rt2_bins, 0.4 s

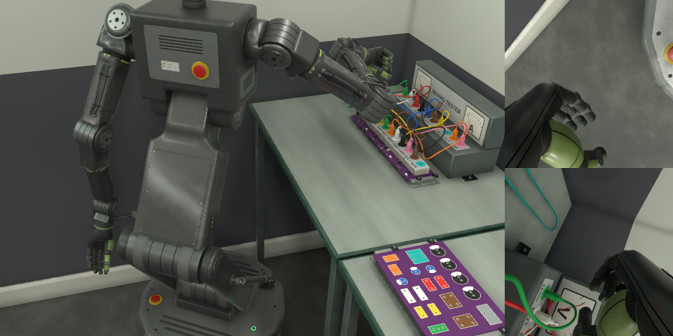R 516 -469 958, 6 -89 -46, 99 9 -5, 13, tips 18 27 106, 17 66 107, 6 43 74, -10 40 66, -21 39 60. L -161 303 439, -69 -32 -65, -40 -58 71, 36, tips 15 -21 124, 21 -72 126, 4 -73 125, -12 -73 122, -27 -75 109. Base. Camera -1161 -594 1668, 78 29 -55, 35 -94 -1

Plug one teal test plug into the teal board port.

0 109 176 132 183 143 147 222 128 128 128 128 128 128 128 128 128 128 128 128 128 128 128 128 128 128 128 128 128 158 128 128 128 128 128 128 128 128 128 128 128 128 128 128 128 128 128 128
